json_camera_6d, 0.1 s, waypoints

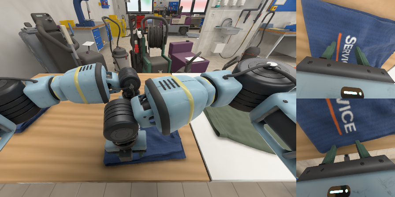R -62 201 357, -1 74 67, 100 -3 4, 60. L -65 90 480, 0 74 67, 100 -3 4, 60. Base. Head 0 42. Camera 439, 0 -74 -67
{"right": {"position": [-0.062, 0.201, 0.357], "rotation": [-0.051, -0.670, 0.741, 0.999, -0.028, 0.043], "gripper": 0.060}, "left": {"position": [-0.065, 0.090, 0.480], "rotation": [-0.048, -0.669, 0.742, 0.999, -0.033, 0.035], "gripper": 0.060}, "base": [0.000, 0.000, 0.000], "head": [-0.001, 0.733]}

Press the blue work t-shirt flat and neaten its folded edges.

{"right": {"position": [-0.041, 0.195, 0.354], "rotation": [-0.051, -0.662, 0.747, 0.999, -0.027, 0.044], "gripper": 0.060}, "left": {"position": [-0.044, 0.085, 0.477], "rotation": [-0.057, -0.671, 0.739, 0.998, -0.034, 0.046], "gripper": 0.060}, "base": [0.000, 0.001, 0.000], "head": [-0.008, 0.736]}
